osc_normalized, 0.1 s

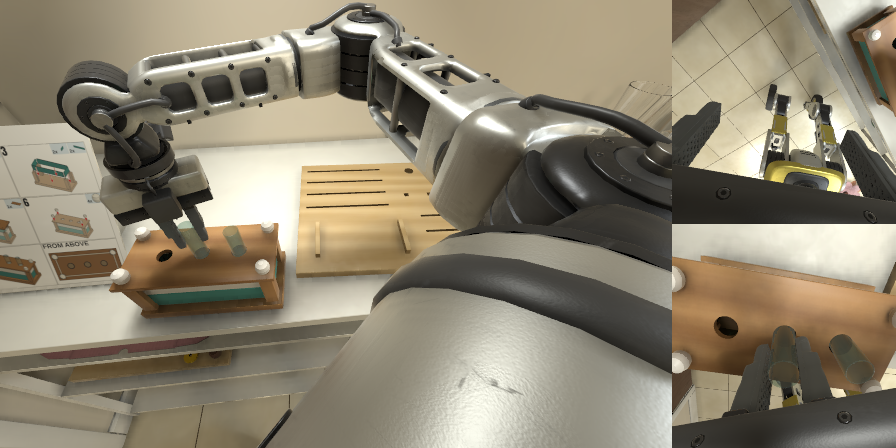R 438 -110 1006, 0 0 -100, -38 -93 0, 22. L 365 171 1254, 0 0 -100, 0 -100 0, 110. Base. Head -49 48. Camera 91 -60 1329, 44 -51 -74, -76 -65 0

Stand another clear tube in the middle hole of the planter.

[0.003, -0.005, -0.020, 0.000, 0.000, 0.000, 0.99, 0.000, 0.000, 0.000, 0.000, 0.000, 0.000, -1.00, 0.000, 0.000, 0.000, 0.000, 0.000]
